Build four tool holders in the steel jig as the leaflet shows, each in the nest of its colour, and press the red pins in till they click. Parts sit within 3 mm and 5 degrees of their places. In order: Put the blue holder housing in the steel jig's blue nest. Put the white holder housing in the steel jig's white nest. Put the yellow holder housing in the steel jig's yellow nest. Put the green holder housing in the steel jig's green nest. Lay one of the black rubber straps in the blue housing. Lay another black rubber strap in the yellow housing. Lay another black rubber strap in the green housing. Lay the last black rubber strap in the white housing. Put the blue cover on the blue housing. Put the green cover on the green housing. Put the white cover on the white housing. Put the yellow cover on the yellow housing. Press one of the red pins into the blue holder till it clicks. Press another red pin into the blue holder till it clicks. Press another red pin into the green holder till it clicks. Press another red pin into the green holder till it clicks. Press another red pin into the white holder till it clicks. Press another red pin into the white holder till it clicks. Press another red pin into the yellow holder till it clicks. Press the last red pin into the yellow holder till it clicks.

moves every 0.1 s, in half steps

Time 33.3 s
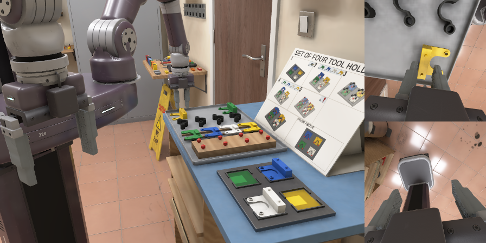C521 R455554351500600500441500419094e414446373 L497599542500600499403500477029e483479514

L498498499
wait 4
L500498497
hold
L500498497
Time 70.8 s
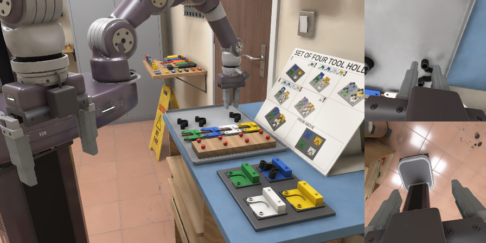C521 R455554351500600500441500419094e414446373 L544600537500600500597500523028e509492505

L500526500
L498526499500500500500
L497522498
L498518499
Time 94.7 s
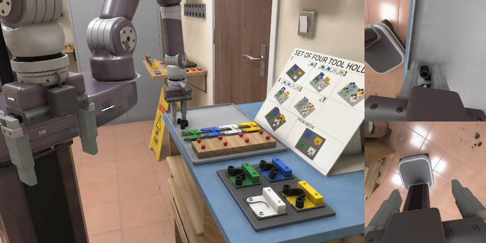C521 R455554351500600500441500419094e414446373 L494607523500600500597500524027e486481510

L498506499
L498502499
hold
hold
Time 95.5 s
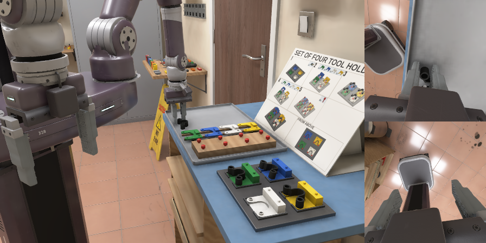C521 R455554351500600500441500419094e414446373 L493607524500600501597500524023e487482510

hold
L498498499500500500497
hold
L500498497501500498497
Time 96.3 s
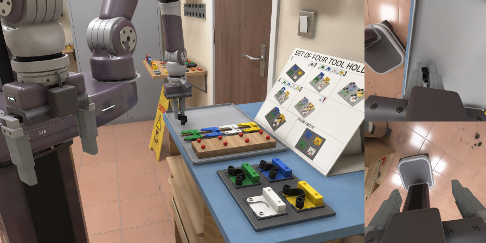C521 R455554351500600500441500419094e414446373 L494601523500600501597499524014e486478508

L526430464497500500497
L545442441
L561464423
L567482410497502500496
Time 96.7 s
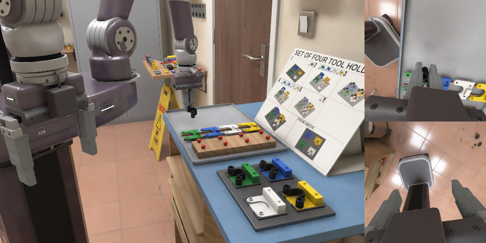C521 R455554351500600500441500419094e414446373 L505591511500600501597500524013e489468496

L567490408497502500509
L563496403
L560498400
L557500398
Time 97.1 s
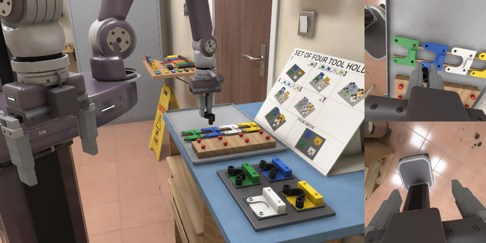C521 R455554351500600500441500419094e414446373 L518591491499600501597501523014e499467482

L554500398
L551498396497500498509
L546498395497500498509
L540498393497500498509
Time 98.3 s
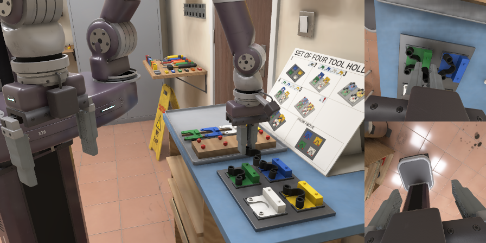C521 R455554350500600500441500419094e414446373 L539591424500600501597500523014e508472437

L493502386
L486508389498500499500
L485518398498500499509
L486532428
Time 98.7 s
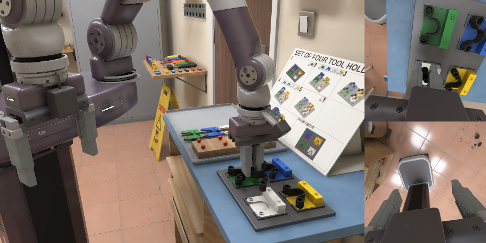C521 R455554350500600500441500419094e414446373 L537593402500600502597500523014e506476423

L489544460
L495542484
L500532497
L499518502
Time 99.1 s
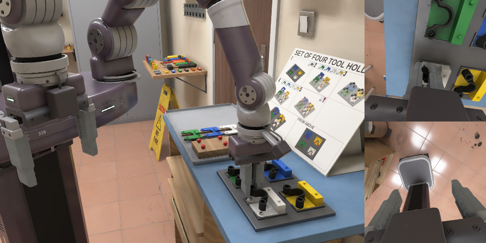C521 R455554350500600500441500419094e414446373 L537601399500600501597500523014e508483419

L499508502498500499509
hold
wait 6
L498498503
hold
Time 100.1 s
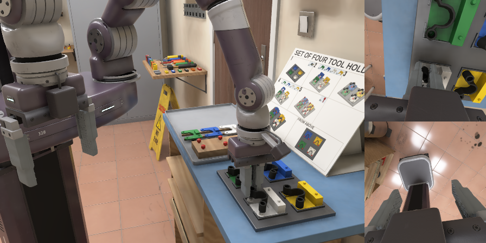C521 R455554350500600500441500419094e414446373 L537602399500600500597500523014e508484419

hold
hold
L497500500
L497502500
L498502499
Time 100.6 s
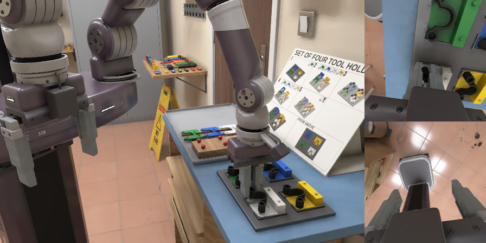C521 R455554350500600500441500419094e414446373 L536603399500600500597500523014e508484419

L498500499
L497502500
L499508502
L499510502
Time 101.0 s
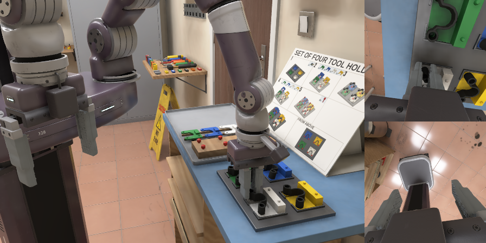C521 R455554350500600500441500419094e414446373 L536604399500600500597500523015e508485418

L499508502500500500509
L499506502500500500509
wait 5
L499498502
hold
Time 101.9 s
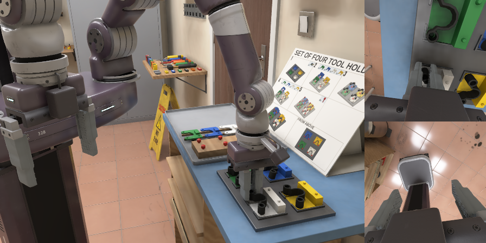C521 R455554350500600500441500419094e414446373 L536605399500600500597500523015e509486418

hold
hold
L499498502500500500513
hold
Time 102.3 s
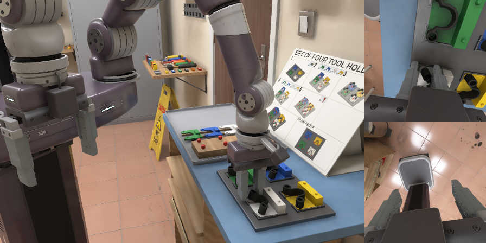C521 R455554350500600500441500419094e414446373 L536605399500600500597500523028e509486418

hold
hold
hold
hold
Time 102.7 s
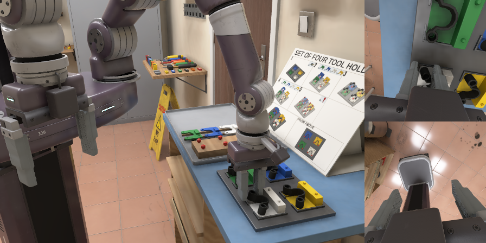C521 R455554350500600500441500419094e414446373 L537605399500600500597500523028e509486418

L497480500
L498458503
L496442526
L495438555
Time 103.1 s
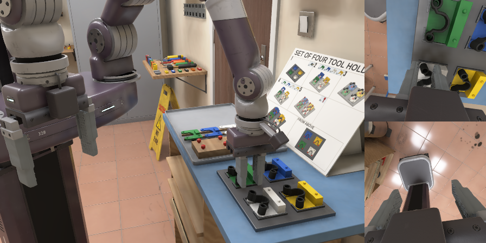C521 R455554350500600500441500419094e414446373 L536596402500600500597500523028e507480421

L493454584
L492474603502500501496
L490490613
L491496615
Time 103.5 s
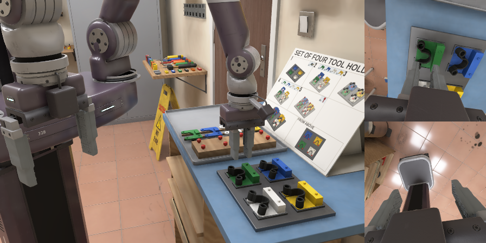C521 R455554350500600500441500419094e414446373 L534591424500600500597500523024e505471434

L490498616
L490500616
L487500617
L488500615
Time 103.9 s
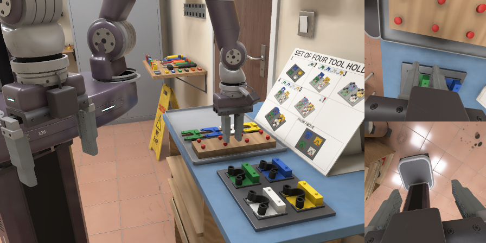C521 R455554350500600500441500419094e414446373 L532591447500600499597501523024e507469449

L488498615
L487500614503498500500
L487500617
L487500617
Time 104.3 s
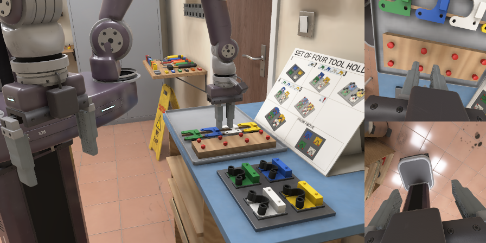C521 R455554351500600500441500419094e414446373 L529591471500600499597500524024e506468465

L487504617
L489510611
L491518595
L490526572
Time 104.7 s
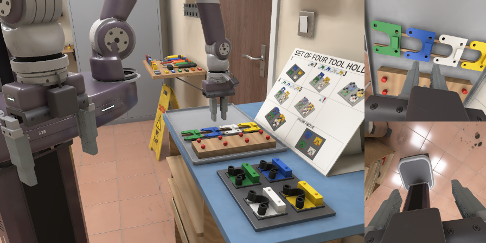C521 R455554351500600500441500419094e414446373 L527594492500600499597500524024e505471480

L492530541
L497528518
L499518504503500500500
hold
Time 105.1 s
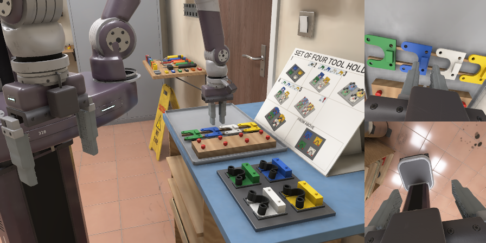C521 R455554351500600500441500419094e414446373 L527599496500600500597500524024e507475485

L496498499
hold
L497500500
L497510500
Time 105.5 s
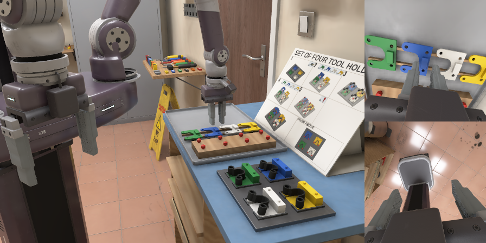C521 R455554351500600500441500419094e414446373 L527599496500600500597500524024e507476485

L496518499
L496522499
L498522499
L498518499
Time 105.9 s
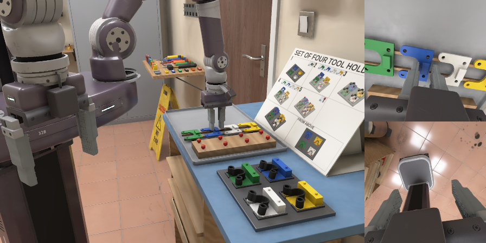C521 R455554351500600500441500419094e414446373 L526604496500600500597500524024e509479486

L498512499
L498506499
hold
hold
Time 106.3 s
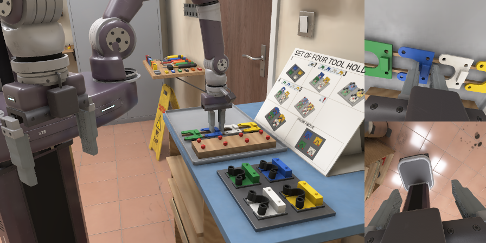C521 R455554351500600500441500419094e414446373 L526606496500600500597500524024e509481486

L497498500501500498476
hold
L498498499500500500500
L498498499
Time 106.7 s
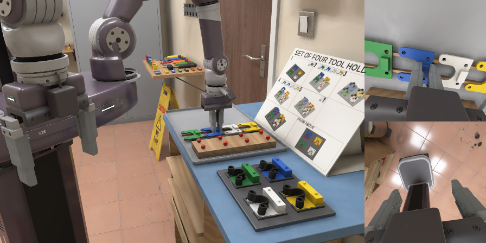C521 R455554351500600500441500419094e414446373 L526606496500600500597500524013e509481486

L498494499
L498478499
L500460497
L506444482
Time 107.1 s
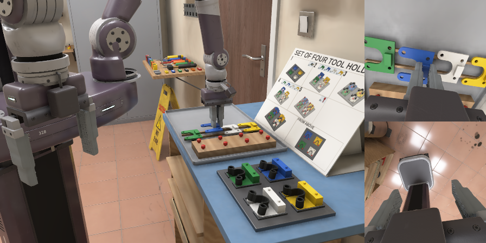C521 R455554351500600500441500419094e414446373 L526602496500600500597500524013e508477485

L515436462
L529448437
L541468416
L546486405497500500500
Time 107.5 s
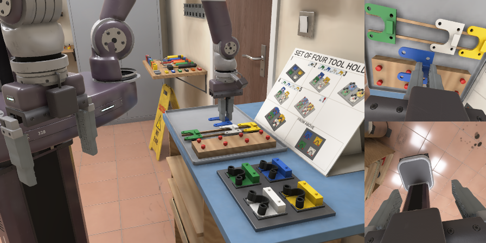C521 R455554351500600500441500419094e414446373 L534591482500600501597500524013e506470474

L548494404
L546498402
L546498402
L547498401
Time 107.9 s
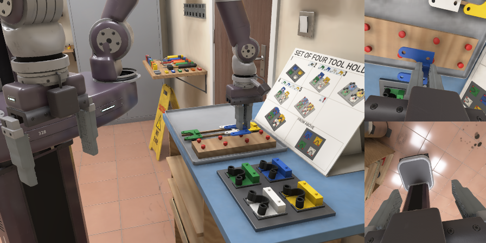C521 R455554351500600500441500419094e414446373 L544591462500600501597500524013e511471461

L546500402
L547500401
L546500402
L544502406
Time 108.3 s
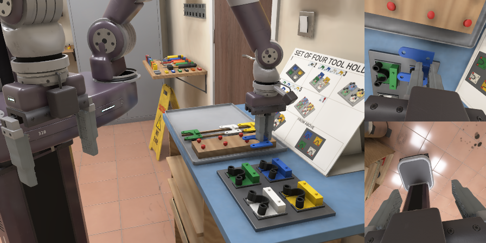C521 R455554350500600500441500419094e414446373 L555591442500600501597500524013e515476449

L543506410
L536512427
L523518448
L511522471
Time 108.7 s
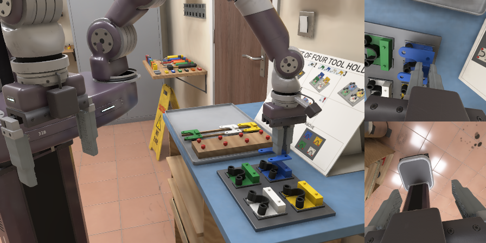C521 R455554350500600500441500419094e414446373 L562594428500600501597500524013e519482440

L504524488
L498518499
L499508502
hold
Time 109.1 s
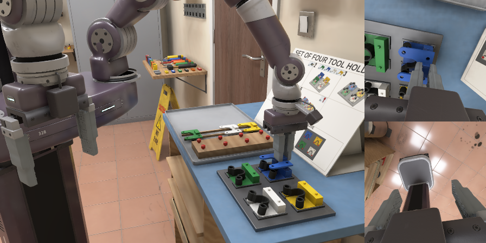C521 R455554351500600500441500419094e414446373 L563598428500600500597500524013e520486439

hold
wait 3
L497500500500502500500
L497502500
hold
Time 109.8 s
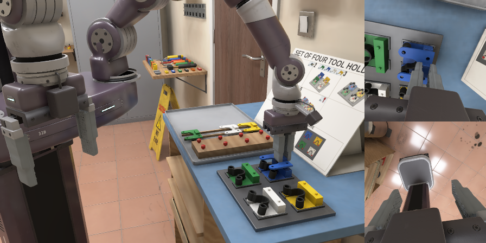C521 R455554350500600500441500419094e414446373 L562598428500600500597500523013e520486439

L498500499
L498504499
L497508500
L499510502
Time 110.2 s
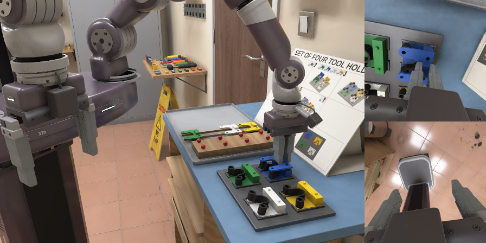C521 R455554350500600500441500419094e414446373 L562599428500600501597500523013e521487439

L499510502
L499508502
hold
hold
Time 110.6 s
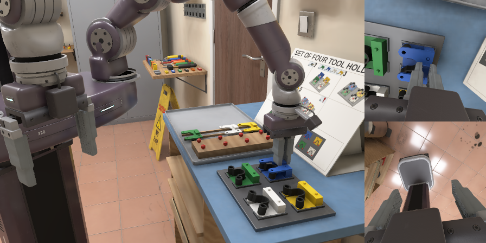C521 R455554350500600500441500419094e414446373 L562600428499600501597500523013e521488439

L500502500
L500500500498502499512
hold
hold
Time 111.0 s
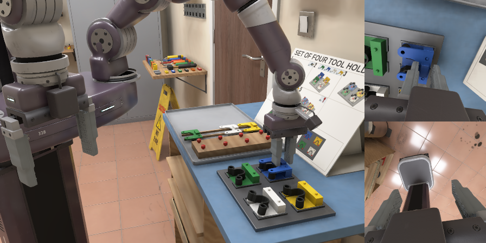C521 R455554350500600500441500419094e414446373 L563600428499600500597501522025e521488439

hold
L499496502
L496480502
L491462509
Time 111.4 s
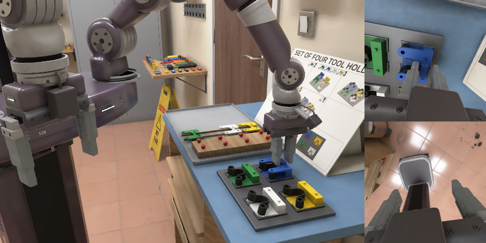C521 R455554350500600500441500419094e414446373 L562600428500600500597500522025e521487439

L473456530
L456462554
L444474571
L434486581
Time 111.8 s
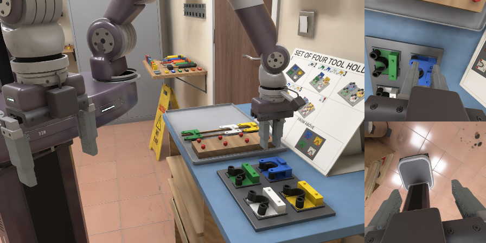C521 R455554350500600500441500419094e414446373 L554592438500600500597500522025e515477445

L432494584502498501500
L431496586
L432498584
L431498586
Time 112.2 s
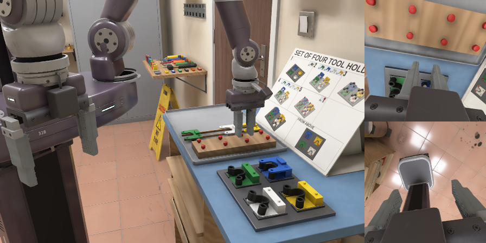C521 R455554350500600500441500419094e414446373 L540591455500600499597500523025e509471456

L431500586
L431500586
L431500586
L431500586
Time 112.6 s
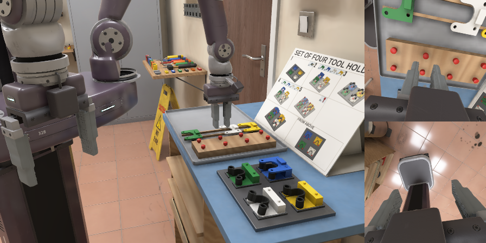C521 R455554351500600500441500419094e414446373 L526591472500600499597500523025e504467468

L431504586
L433510582
L445518566
L459526550
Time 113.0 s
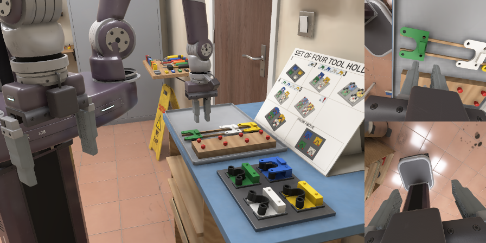C521 R455554351500600500441500419094e414446373 L512593488500600499597500523025e498468481

L477530528
L489528512
L495516504
hold
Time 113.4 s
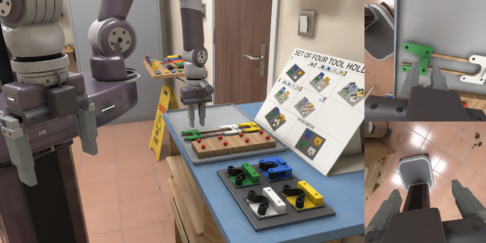C521 R455554351500600500441500419094e414446373 L509599492500600499597500523025e499472485

hold
hold
L498500499
hold
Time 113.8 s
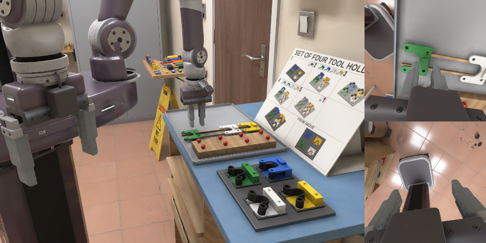C521 R455554351500600500441500419094e414446373 L509599492500600500597500523025e499472485

Re500498500 L498510499503500500500e498510496
L498518499e502518497
Re499500502 L500522497e506524499
L500522497
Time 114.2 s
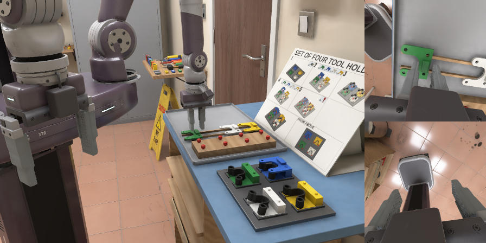C521 R455554351500600500441500419094e414446373 L509602492500600500597500523025e500476485

L498518499
L498512499
L498506499
hold
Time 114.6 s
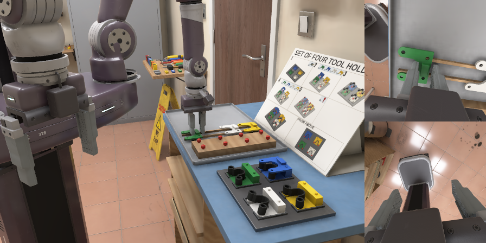C521 R455554351500600500441500419094e414446373 L509606492500600501597500523025e500479485

hold
L497498500500498500475
hold
L498498499
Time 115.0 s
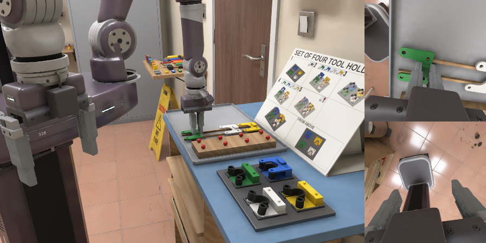C521 R455554351500600500441500419094e414446373 L509606492500600501597500524013e499479485

hold
L498494499
L498478499
Re501500498 L501460496e501462498
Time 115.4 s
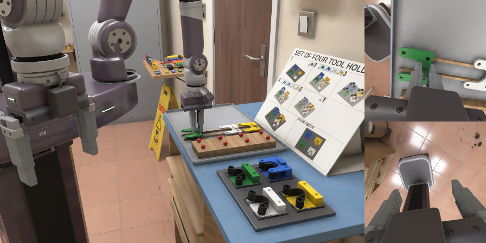C521 R455554351500600500441500419094e414446373 L509603492500600501597500524013e499478484

L512446484
L525440466
L542452442
L555468421497502500500
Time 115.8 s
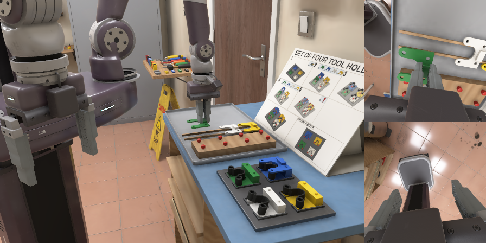C521 R455554351500600500441500419094e415446373 L516592483500600502597500524013e498468477

L559484412
L557494408
L552498404
L549498402
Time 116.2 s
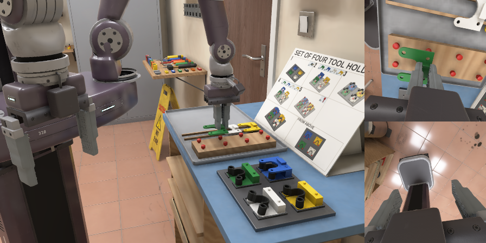C521 R455554351500600500441500419094e414446373 L529591465499600501597500523013e504468463

L544498401
L538498399
L533498396
L529500395
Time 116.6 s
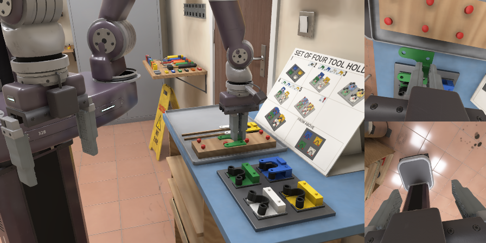C521 R455554350500600500441500419094e414446373 L537591444499600502597500523013e507470450

L521502396
L514506402
L507512419
L503516441
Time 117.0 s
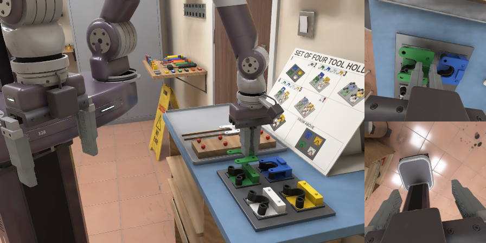C521 R455554350500600500441500419094e414446373 L541593425500600501597500523013e508474437

L499522467
L498524489
L498516499
L497508500
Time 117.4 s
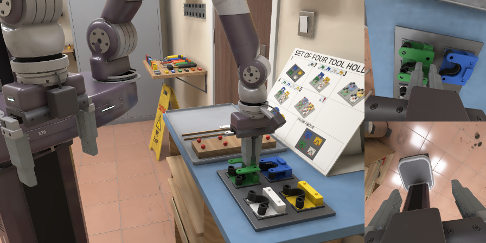C521 R455554350500600500441500419094e414446373 L541597423500600501597500523013e510478434

hold
hold
hold
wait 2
L499502502
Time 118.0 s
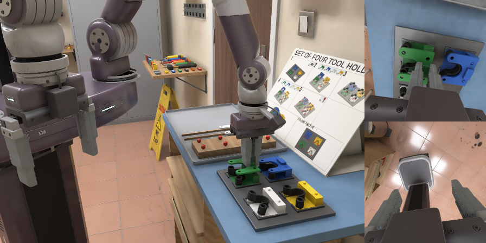C521 R455554350500600500441500419094e414446373 L541597423500600501597500523013e510478434

L499504502
L499508502
L497512500
L497514500
